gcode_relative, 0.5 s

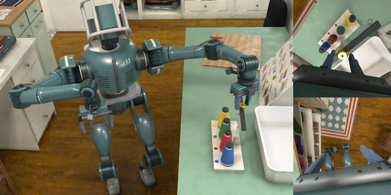R 392 -140 209, 0 0 -100, 0 -100 0, 110. L 515 469 258, -1 1 -100, -19 98 1, 43. Base. Camera 1421 -133 1168, -76 16 -63, 26 96 -7

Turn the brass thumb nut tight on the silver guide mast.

T2 G91 G1 X-0.1 Y0.4 Z0.6 A0.0 B-0.5 C47.2 S43.3
